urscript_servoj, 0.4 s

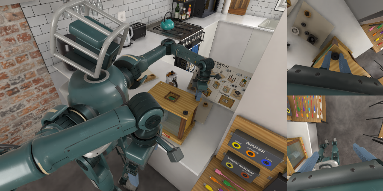R joints 150 46 -119 109 -48 96 -126, 357 -207 439, 0 0 -100, 0 -100 0, 110. L joints 111 76 -105 111 -83 93 -126, 397 371 255, 0 -1 -100, 34 -94 1, 24. Torso joints 487. Base. Camera 470 -428 899, -36 67 -65, 89 46 0
servoj([2.6174, 0.8055, -2.0700, 1.9016, -0.8356, 1.6670, -2.1917]) # right
rq_move(0) # right
servoj([1.9427, 1.3313, -1.8289, 1.9377, -1.4466, 1.6290, -2.1965]) # left
rq_move(198) # left
set_torso([0.487])
set_base([0.000, 0.000, 0.0000])

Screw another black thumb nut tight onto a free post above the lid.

servoj([1.9415, 1.3286, -1.8281, 1.9335, -1.4465, 1.6298, -2.2106]) # left
rq_move(166) # left
